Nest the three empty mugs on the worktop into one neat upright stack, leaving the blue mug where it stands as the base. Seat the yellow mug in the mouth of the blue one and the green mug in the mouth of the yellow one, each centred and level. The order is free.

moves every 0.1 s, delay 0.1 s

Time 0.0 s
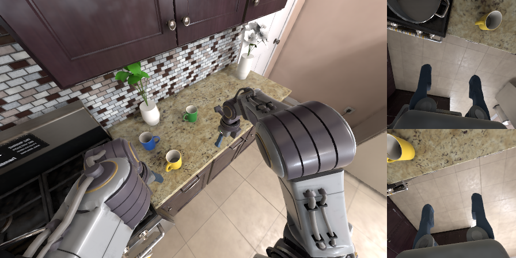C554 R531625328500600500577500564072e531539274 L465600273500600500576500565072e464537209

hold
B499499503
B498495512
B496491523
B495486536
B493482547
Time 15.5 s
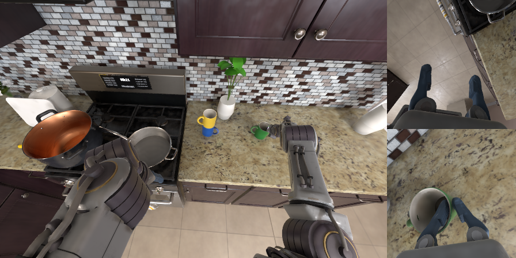C553 R620675377523577560590507456003e581592307 L469601271500600500575500566072e469539207

hold
hold
R495486501
R488471502501499500500
R477455504501497500500
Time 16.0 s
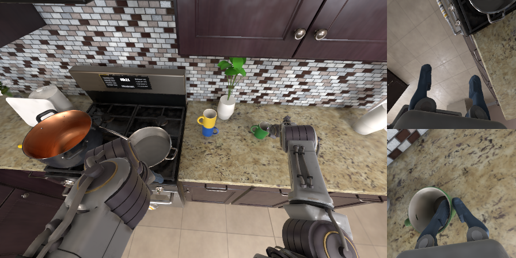C553 R619673377523577560590507456003e580589307 L469601271500600500575500566072e469539207

R468448505500495500500
R460444505500493500500e470450495
R455444505500492500500
R453444505500492500500
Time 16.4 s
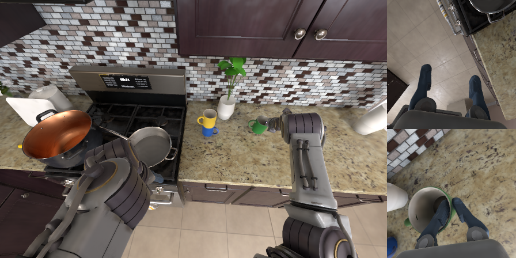C553 R609657378519577561592507462003e571573306 L469601271500600500575500566072e469539207

R452445506500492500500
R452446506500492500500
R451447506500492500500
R449449506500492500500
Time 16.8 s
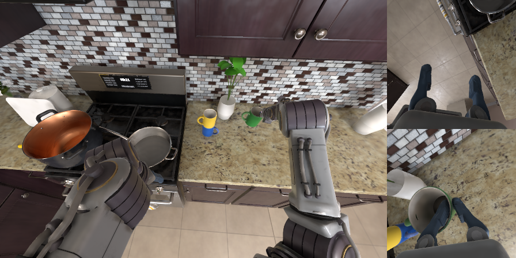C553 R593640379514577562595507471003e562560301 L469601271500600500575500566072e470539207

R446452506500492500500
R441460506500492500500
R436469507500492500500
R432480507500492500500
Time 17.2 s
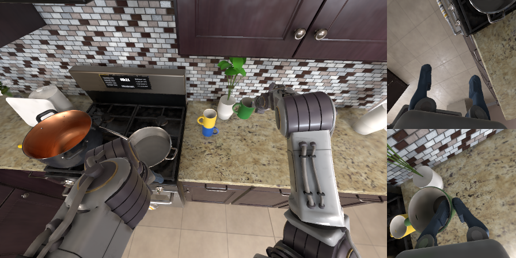C553 R575625381509577563598506479003e553553295 L469601271500600500575500566072e470539207

R429489507500492500500
R429495507500492500500
R430498507500492500500
R436500506500493501500
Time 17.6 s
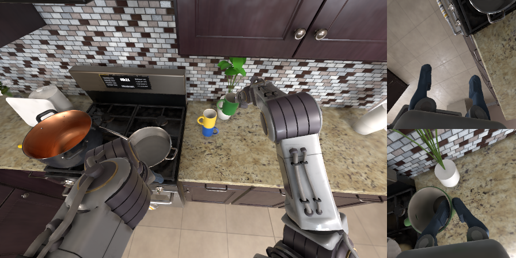C553 R553621383504577563599505488003e544554293 L469601271500600500575500566072e470539207

R444502505500495501500
R459507504
R474511503
R487509502
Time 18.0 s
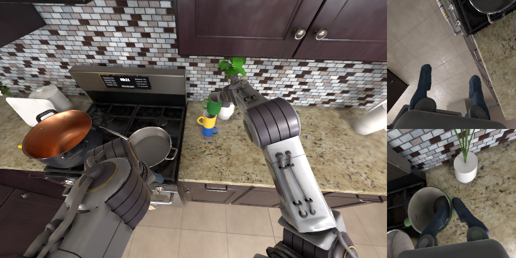C553 R535623385501577563600505493003e538558293 L469601271500600500575500566072e470539207

hold
hold
hold
hold
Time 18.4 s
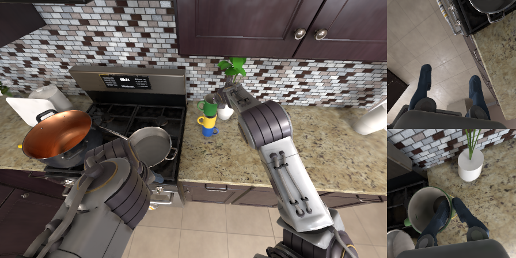C553 R533625385500577563600505493003e537559294 L469601271500600500575500566072e469539207

R501503499499500499500
R501507499498500497500
R501510499
R500510499
R500508500
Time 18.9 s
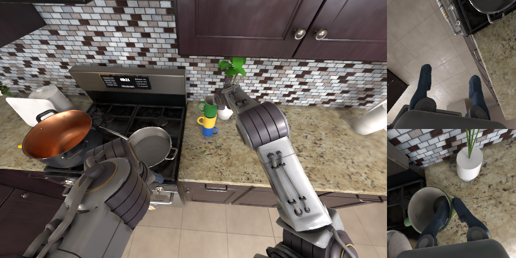C553 R533628385502578562600502493003e536560294 L469601271500600500575500566072e469539207

R500507500
hold
R500502500
hold
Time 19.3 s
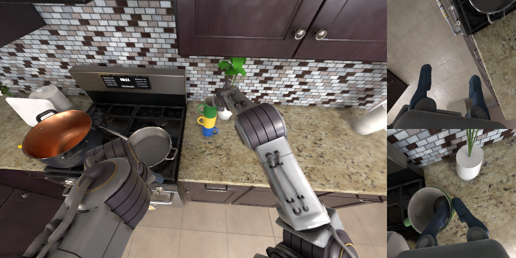C553 R533629385502578562600503493003e536561295 L469601271500600500575500566072e469539207

hold
R500502500500500500524
hold
hold
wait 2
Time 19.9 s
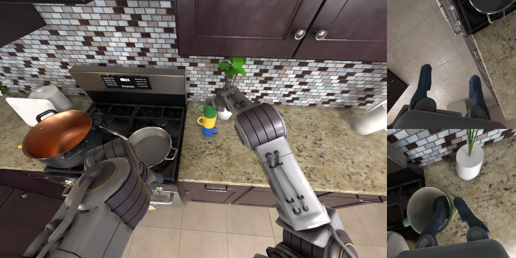C553 R533630385502578562600502493018e536561295 L469601271500600500575500566072e469539207

hold
hold
hold
R500491500500500500519
R500475500
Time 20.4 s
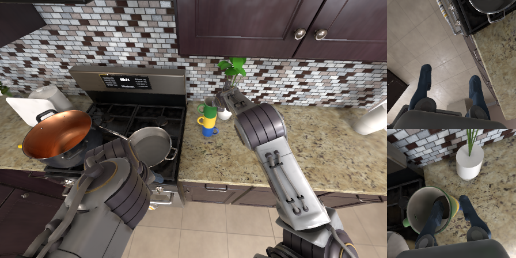C553 R533630385502578562600503493030e536561295 L469601271500600500575500566072e469539207

R498461492498500500540
R495454478496500500540
R490461460492500500537e494465467
R487476443488500500500e491466461
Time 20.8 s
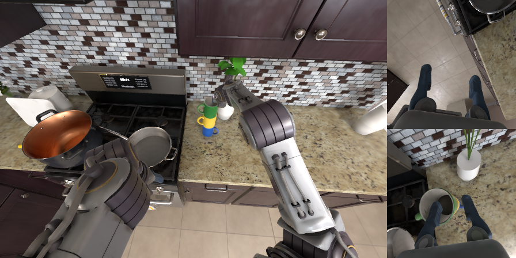C553 R532618381502580560600502493047e536552288 L469601271500600500575500566072e469539207

R484490433485500500500e490470458
R483498427483500500500e492473458
R484500429484500501500e494476460
R485501434485500501500
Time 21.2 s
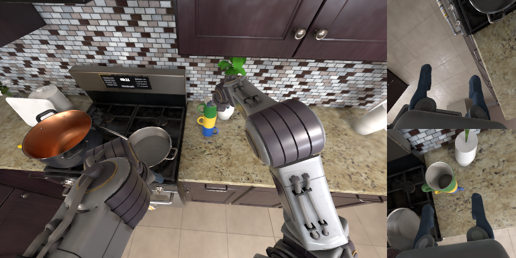C553 R528614360502588548600502493072e534542274 L469601271500600500575500566072e470539207

R488502444487500500500
R490502457489500500500
R493501471492500500500
hold
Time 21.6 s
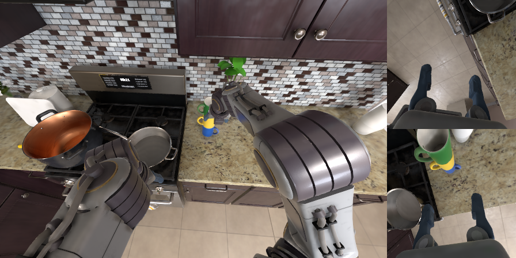C553 R524614343501593536600501493072e533538266 L469601271500600500575500566072e469539207

R498500493
hold
hold
hold
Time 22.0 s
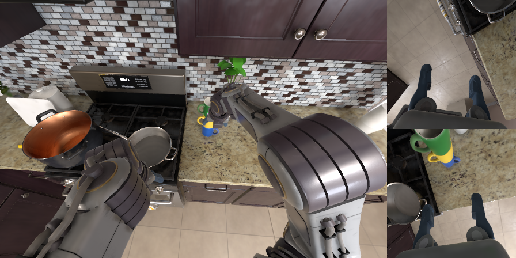C553 R523614340501594533600501493072e533538265 L469601271500600500575500566072e469539207

hold
hold
hold
hold
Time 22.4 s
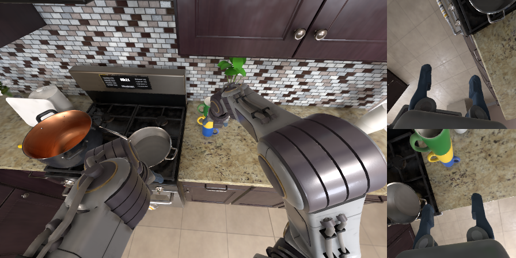C553 R523614340501594533600501493072e533538265 L469601271500600500575500566072e469539207

hold
hold
hold
hold
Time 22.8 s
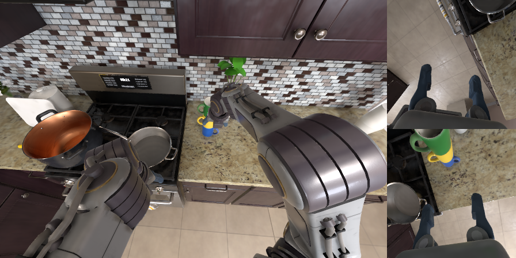C553 R523614340501594533600501493072e533538265 L469601271500600500575500566072e469539207

done
